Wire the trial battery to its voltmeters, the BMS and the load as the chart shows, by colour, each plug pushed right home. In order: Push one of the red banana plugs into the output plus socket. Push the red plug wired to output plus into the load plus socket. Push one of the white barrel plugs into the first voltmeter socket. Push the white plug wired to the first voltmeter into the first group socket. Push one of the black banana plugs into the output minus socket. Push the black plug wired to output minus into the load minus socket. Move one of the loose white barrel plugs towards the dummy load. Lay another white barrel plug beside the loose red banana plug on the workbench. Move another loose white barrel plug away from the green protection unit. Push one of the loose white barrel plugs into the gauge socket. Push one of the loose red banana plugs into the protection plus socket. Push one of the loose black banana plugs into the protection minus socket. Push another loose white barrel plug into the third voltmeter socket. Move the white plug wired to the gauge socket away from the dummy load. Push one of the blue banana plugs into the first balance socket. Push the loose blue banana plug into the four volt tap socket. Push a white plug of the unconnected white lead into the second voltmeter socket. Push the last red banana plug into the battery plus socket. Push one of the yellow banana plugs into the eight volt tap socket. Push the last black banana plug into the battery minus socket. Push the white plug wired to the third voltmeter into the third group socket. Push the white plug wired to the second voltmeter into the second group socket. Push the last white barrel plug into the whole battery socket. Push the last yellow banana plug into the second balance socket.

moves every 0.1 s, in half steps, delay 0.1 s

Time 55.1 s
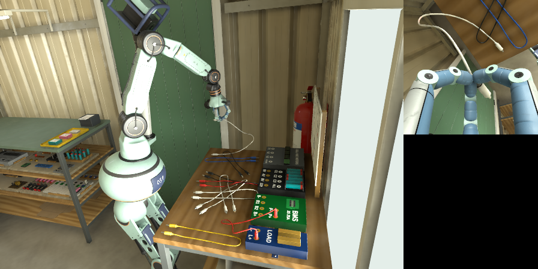C523 R517622598519598510402519502000t500495634i510506633m494503634e438517557

R528436490514564506500t500511492i487492490m515491488
R527444492515564508500t500512491i486492489m516491486
R529448492513564509500
R531452493514564511500
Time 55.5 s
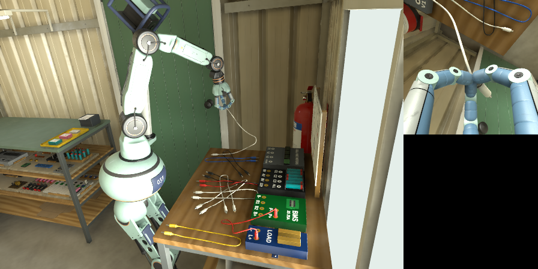C523 R524608596519597512414510551000t500496633i509506633m494504634e438516555

R533456492514564511500m516490486
R535460492514562511500
R535460492514564513500
R535460492514564513500
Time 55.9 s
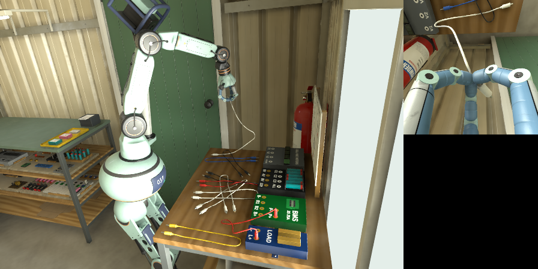C523 R531598594517598514448497585000t500496633i509506633m494504634e442518556

R537460491514564511500
R537462491515564510500i486492489
R536460489516564512500
R536460489516562512500
